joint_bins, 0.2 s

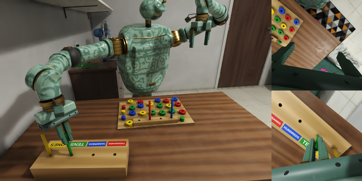R joints 105 68 -94 52 -113 99 -69, 527 -615 126, 13 6 -99, 38 -92 0, 9. L joints 133 42 -84 116 -105 129 -147, 381 159 335, 0 0 -100, 0 100 0, 110. Torso joints 215. Camera 996 -588 477, -81 42 -42, 48 87 -5

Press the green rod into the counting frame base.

128 128 128 128 128 128 128 0 128 128 128 128 128 128 128 255 128
